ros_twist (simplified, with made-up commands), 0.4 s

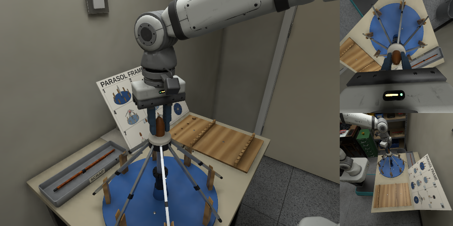R 509 97 246, 0 0 -100, 42 91 0, 25. Base. Camera 208 404 537, 57 -65 -50, -75 -66 1

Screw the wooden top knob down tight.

twist: {linear: {x: 0.001, y: 0.000, z: 0.000}, angular: {x: 0.00, y: -0.01, z: -2.06}}
gripper: {position: 0.012}
cmd_vel: {linear: {x: 0.000, y: 0.000}, angular: {z: 0.000}}
